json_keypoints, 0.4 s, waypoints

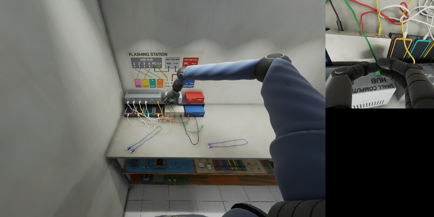R 936 -202 129, 33 16 -93, 8 98 20, 0, tips 0 -13 159, 15 4 158, -15 12 162. Base. Camera 140 -19 756, 75 -11 -65, -15 -99 0
{"arm": {"points": [896.0, -221.2, 240.5, 935.3, -211.6, 127.1, 936.9, -192.1, 131.1], "thumb": [0.0, -12.8, 158.8], "index": [15.2, 3.5, 158.5], "middle": [-15.2, 12.0, 161.7]}, "base": [0.0, 0.0, 0.000]}

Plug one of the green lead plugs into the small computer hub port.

{"arm": {"points": [895.7, -221.1, 240.3, 934.3, -219.7, 125.2, 937.4, -183.6, 132.6], "thumb": [0.0, -22.9, 158.7], "index": [15.2, 20.8, 159.4], "middle": [-15.2, 21.0, 159.6]}, "base": [0.1, 0.0, 0.000]}
